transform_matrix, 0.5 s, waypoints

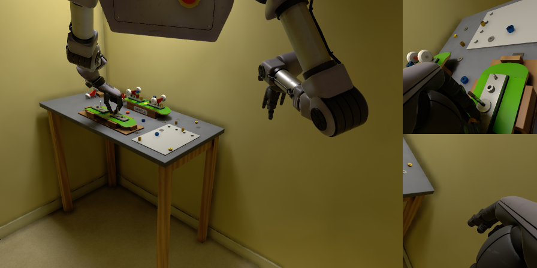R 306 -329 1006, 0 0 -100, 100 0 0, 96, tips 15 -12 123, 26 105 124, 5 106 125, -16 106 122, -40 102 103. L 524 366 846, 0 0 -100, -34 94 0, 5, tips 16 -37 125, 21 -57 126, 5 -57 125, -12 -42 56, -28 -39 51. Base. Camera -693 -130 1348, 90 4 -43, 9 -99 8
right matrix: 0.000 1.000 0.000 0.306 1.000 0.000 0.000 -0.329 0.000 0.000 -1.000 1.006; gripper: 0.096; thumb: 0.015 -0.012 0.123; index: 0.026 0.105 0.124; middle: 0.005 0.106 0.125; ring: -0.016 0.106 0.122; little: -0.040 0.102 0.103
left matrix: -0.940 -0.341 0.000 0.524 -0.341 0.940 -0.001 0.366 0.000 -0.001 -1.000 0.846; gripper: 0.005; thumb: 0.016 -0.037 0.125; index: 0.021 -0.057 0.126; middle: 0.005 -0.057 0.125; ring: -0.012 -0.042 0.056; little: -0.028 -0.039 0.051
base: 0.000 0.000 0.000

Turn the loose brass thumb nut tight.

left matrix: -0.709 -0.705 -0.001 0.525 -0.705 0.709 0.006 0.365 -0.003 0.005 -1.000 0.846; gripper: 0.008; thumb: 0.016 -0.035 0.125; index: 0.021 -0.058 0.126; middle: 0.005 -0.059 0.125; little: -0.027 -0.039 0.051
